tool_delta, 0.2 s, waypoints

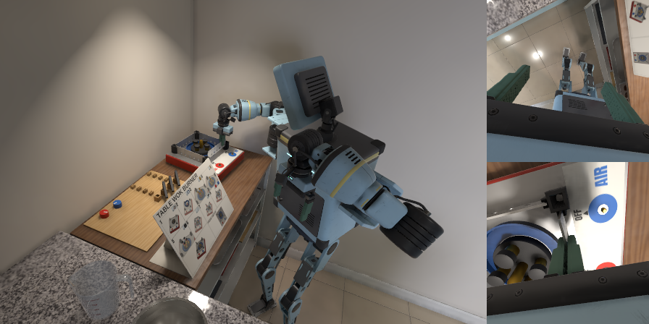R -48 809 1449, -1 100 -1, 89 0 -45, 2. L 196 538 624, 0 100 0, -55 0 83, 110. Base. Camera 1825, 5 54 84, 99 -10 0

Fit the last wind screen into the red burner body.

R501500518501501500498 L500500500500500500500 B500500500
